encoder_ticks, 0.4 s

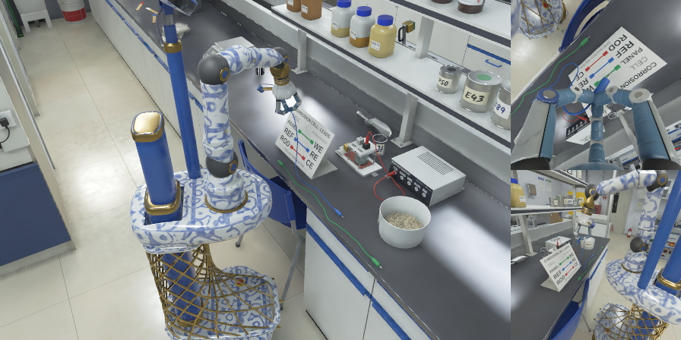R joints -47 -5 -1 115 0 56 2, 326 274 1110, 16 16 -97, 70 67 23, 0, tips 0 -10 133, 6 2 130, -6 6 134. Torso joints 536. Base. Camera 118 -1221 2022, 3 78 -62, 100 -8 -5
1508,1994,2033,3361,2043,2685,2076,0,0,-10,133,6,2,130,-6,6,134,536,0,0,2048

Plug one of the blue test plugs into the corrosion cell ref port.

1570,1965,1993,3333,1893,2783,2001,0,0,2,123,-6,-4,120,10,-6,117,536,0,0,2048
